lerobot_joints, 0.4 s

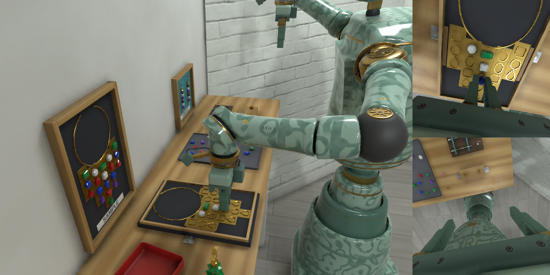R joints 126 31 -79 117 -101 126 -134, 333 -100 301, 0 0 -100, 0 -100 0, 110. L joints 77 82 -77 97 118 -102 46, 420 501 40, -1 0 -100, -2 -100 0, 11. Torso joints 322. Base. Camera 301 1080 558, 23 -84 -49, -97 -25 -4
{"right_j1.pos": 125.7, "right_j2.pos": 31.5, "right_j3.pos": -78.8, "right_j4.pos": 116.6, "right_j5.pos": -100.7, "right_j6.pos": 125.8, "right_j7.pos": -133.6, "right_grip.pos": 100, "left_j1.pos": 77.3, "left_j2.pos": 81.6, "left_j3.pos": -76.8, "left_j4.pos": 96.8, "left_j5.pos": 117.9, "left_j6.pos": -101.7, "left_j7.pos": 45.7, "left_grip.pos": 10, "t1.pos": 322.3, "forward.pos": 0.0, "left.pos": 0.0, "turn_left.pos": 0.0}

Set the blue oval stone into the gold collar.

{"right_j1.pos": 125.6, "right_j2.pos": 31.4, "right_j3.pos": -78.9, "right_j4.pos": 116.5, "right_j5.pos": -100.8, "right_j6.pos": 125.8, "right_j7.pos": -133.6, "right_grip.pos": 100, "left_j1.pos": 76.2, "left_j2.pos": 81.3, "left_j3.pos": -77.1, "left_j4.pos": 96.5, "left_j5.pos": 116.5, "left_j6.pos": -99.7, "left_j7.pos": 44.6, "left_grip.pos": 5, "t1.pos": 322.2, "forward.pos": 0.0, "left.pos": 0.2, "turn_left.pos": 0.0}
